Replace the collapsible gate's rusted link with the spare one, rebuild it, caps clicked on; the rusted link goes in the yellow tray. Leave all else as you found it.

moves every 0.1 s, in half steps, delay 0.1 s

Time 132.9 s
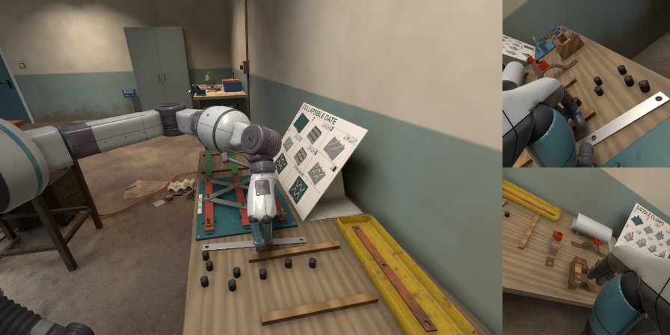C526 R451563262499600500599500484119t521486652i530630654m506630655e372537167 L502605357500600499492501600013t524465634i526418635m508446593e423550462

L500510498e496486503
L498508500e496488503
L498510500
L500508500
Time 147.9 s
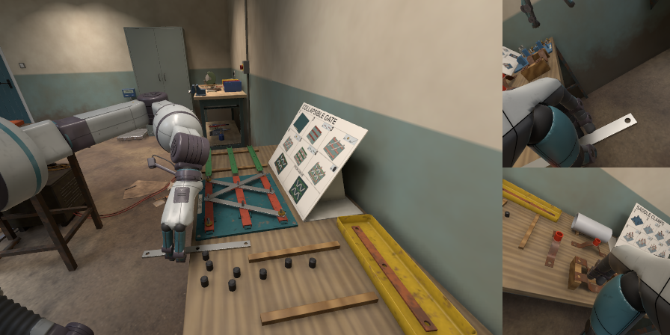C526 R451563262499600500599501484119t521486652i530630654m506630655e372537167 L451606352490599493486506599014t522459652i533425654m509424654e401542479

Lt503471489m499513494
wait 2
L498498500501500496500
L498498500503500490500
L498496498502500488500
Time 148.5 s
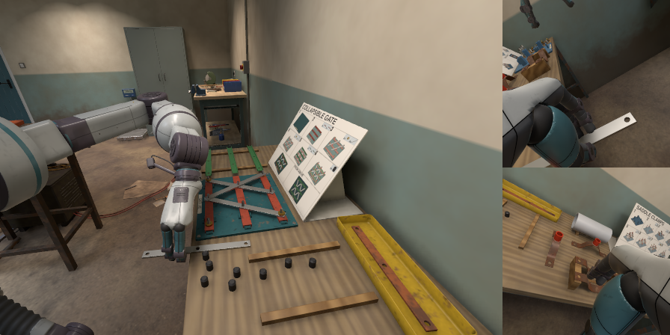C526 R451563262499600500599501484119t521486652i530630654m506630655e372537167 L451606352495600494486505599014t521459652i534425655m508424654e400542480

L498494498501500490500
L498490500501500494500
L498484502
L500470500
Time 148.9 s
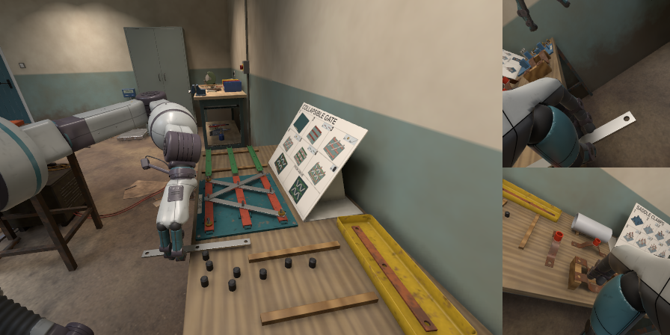C526 R451563262499600500599501484119t521486652i530630654m506630655e372537167 L451604352498600494486505599014t521459652i534425655m508424654e399541480

L502454502
L512440513500498498500e489492506
L526436529500492498500e481498511
L547456552500474500500
